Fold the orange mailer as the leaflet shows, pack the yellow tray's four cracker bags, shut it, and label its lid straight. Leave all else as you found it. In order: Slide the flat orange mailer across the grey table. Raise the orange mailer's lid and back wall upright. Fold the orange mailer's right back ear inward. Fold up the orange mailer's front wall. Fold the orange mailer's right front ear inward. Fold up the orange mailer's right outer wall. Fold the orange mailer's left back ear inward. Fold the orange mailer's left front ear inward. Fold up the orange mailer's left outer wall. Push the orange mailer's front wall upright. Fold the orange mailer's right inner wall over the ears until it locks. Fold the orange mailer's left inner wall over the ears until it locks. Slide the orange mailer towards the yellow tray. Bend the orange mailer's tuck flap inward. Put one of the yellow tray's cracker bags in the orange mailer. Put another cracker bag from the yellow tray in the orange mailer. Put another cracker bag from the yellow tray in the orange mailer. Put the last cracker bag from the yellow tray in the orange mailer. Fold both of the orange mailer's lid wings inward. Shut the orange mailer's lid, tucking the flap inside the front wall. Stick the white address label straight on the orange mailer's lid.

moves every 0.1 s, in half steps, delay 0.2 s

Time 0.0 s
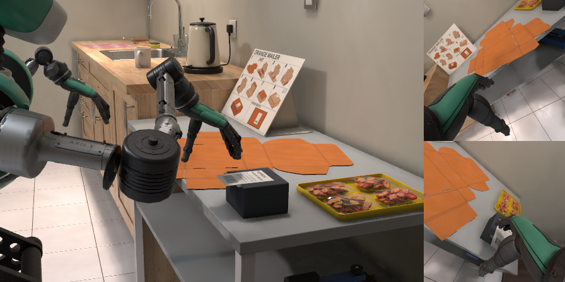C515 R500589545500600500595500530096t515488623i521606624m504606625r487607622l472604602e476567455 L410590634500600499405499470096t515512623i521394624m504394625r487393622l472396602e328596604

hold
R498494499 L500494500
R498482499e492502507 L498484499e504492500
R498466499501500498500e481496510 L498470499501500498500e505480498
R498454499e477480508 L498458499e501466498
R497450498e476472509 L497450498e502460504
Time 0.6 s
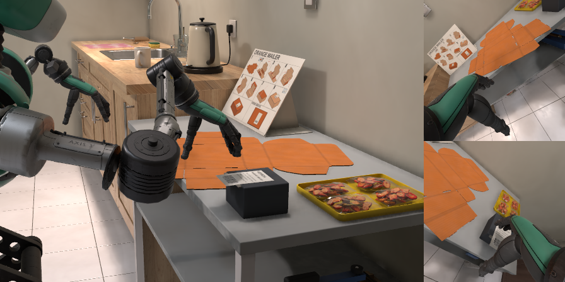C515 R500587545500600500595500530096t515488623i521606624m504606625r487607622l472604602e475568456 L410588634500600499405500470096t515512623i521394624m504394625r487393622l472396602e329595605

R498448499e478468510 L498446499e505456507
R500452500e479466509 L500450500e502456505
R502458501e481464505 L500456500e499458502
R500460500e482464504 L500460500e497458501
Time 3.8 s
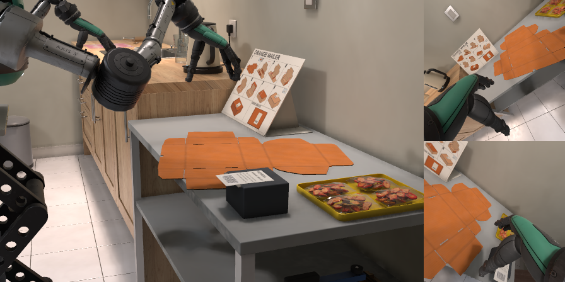C515 R502549588499600500595501531096t515488623i521606624m504606625r487607622l472604602e458539502 L411550675499600499405499469096t515512623i521394624m504394625r487393622l472396602e330557643

B522559502
B520554502
B518548502
B516541502
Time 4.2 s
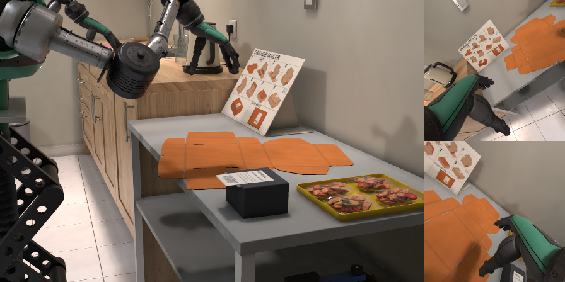C515 R503549618499600500595501532096t515488623i521606624m504606625r487607622l472604602e460539532 L411551705499600499405499468096t515512623i521394624m504394625r487393622l472396602e331557671

B513533501
B509524501
B505514501
hold
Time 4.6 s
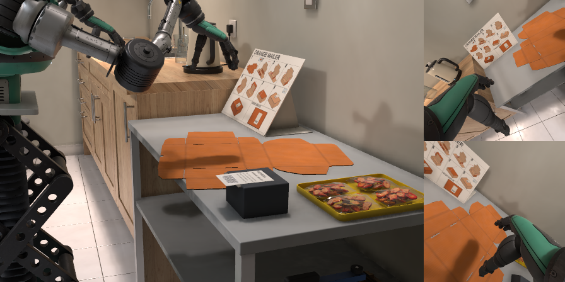C515 R503549637499600500595501533096t515488623i521606624m504606625r487607622l472604602e461539552 L411551723499600498405499468096t515512623i521394624m504394625r487393622l472396602e331557691

hold
hold
hold
hold
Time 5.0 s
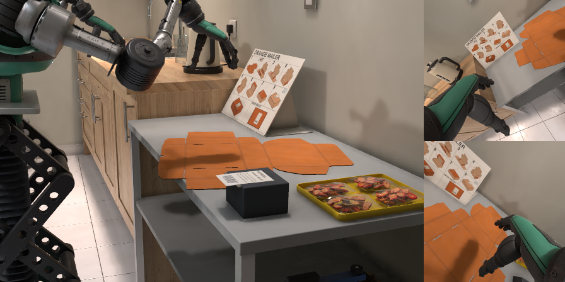C515 R503549638499600500595501533096t515488623i521606624m504606625r487607622l472604602e461539556 L410550724500600499405499468096t515512623i521394624m504394625r487393622l472396602e331557695

hold
hold
hold
R505510455499504502500 L542500487500502500500
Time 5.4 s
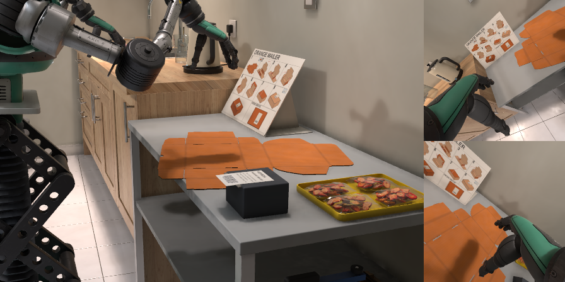C515 R503549639499600500594501533096t515488623i521606624m504606625r487607622l472604602e461539556 L410550725499600499405499468096t515512623i521394624m504394625r487393622l472396602e331557695

R509524415500508504500 L583502476499504502500
R513532399500510504500 L599504471501506503500
R515536400500510504500 L601504472501506503500
R516540403499510506500 L598508473499506502500
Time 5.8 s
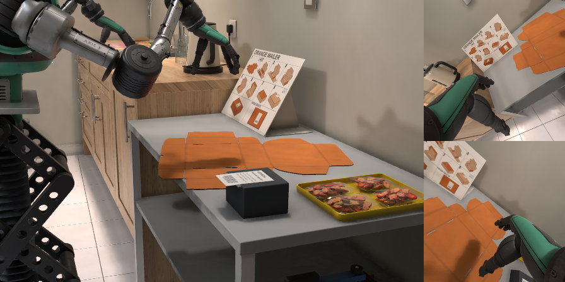C515 R504553627498600500596502529096t515488623i521606624m504606625r487607622l472604602e460542549 L422551722498600498405498470096t515512623i521394624m504394625r487393622l472396602e334554700

R516546408497510505500 L597510475500506500500
R515552412497512505500 L597514475500506500500e562456540
R516558415499512506500 L597518475500504500500e575476526
R518566423499514506500e471508438 L596522476500504500500e587502508
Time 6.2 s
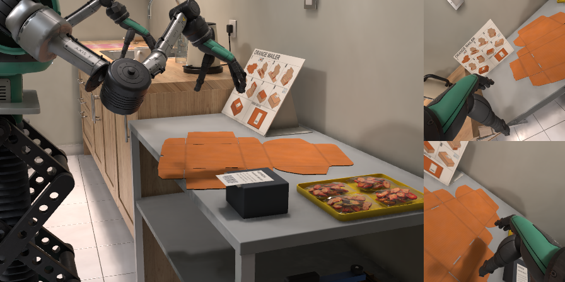C515 R508564604494600499598506520096t515488623i521606624m504606625r487607622l472604602e454548528 L446553715495600499403495475096t515512623i521394624m504394625r487393622l472396602e348540714

R519574430499514506500 L596524476499506502500
R517582441499514506500 L597528475499508502500
R515590453499514506500 L597532475500508500500
R513596468498512503500 L594536475500508500500
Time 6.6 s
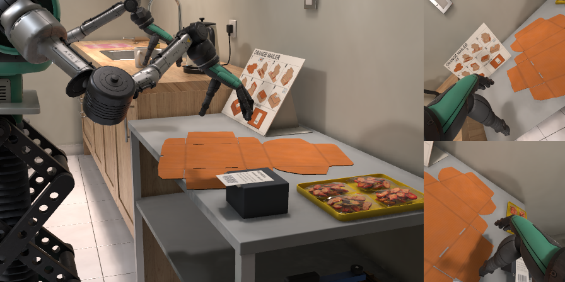C515 R511577590490599500599510511096t515488623i521606624m504606625r487607622l472604602e449550518 L464558710493600499403493479096t515512623i521394624m504394625r487393622l472396602e363541714

R513600482498508503500 L591542478499508502500
R516602495499504502500 L590548480499508502500
R520594502 L587552480501508503500
R514558503 L584558481501510503500
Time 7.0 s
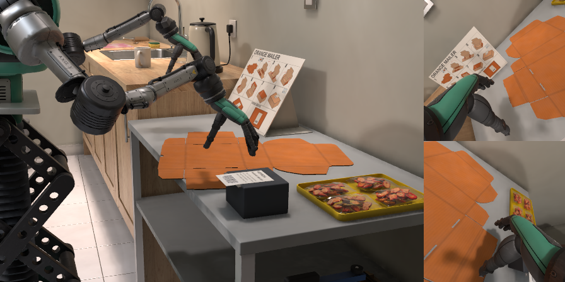C515 R514599584486599500599514503096t515488623i521606624m504606625r487607622l472604602e444554515 L484566705491600498402491485096t515512623i521394624m504394625r487393622l472396602e383545708

L579564483501510503500
L570572487501510503500
L563578490499510502500
L554586494500508500500
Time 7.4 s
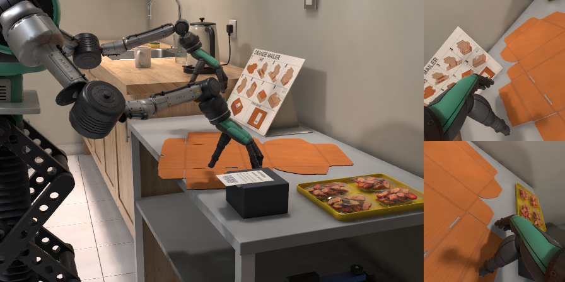C515 R517609584486599500599514503096t515488623i521606624m504606625r487607622l472604602e442557519 L501580701487599499401487492096t515512623i521394624m504394625r487393622l472396602e399545699

L543594497500506500500
L530598501
L521592500
L510560499
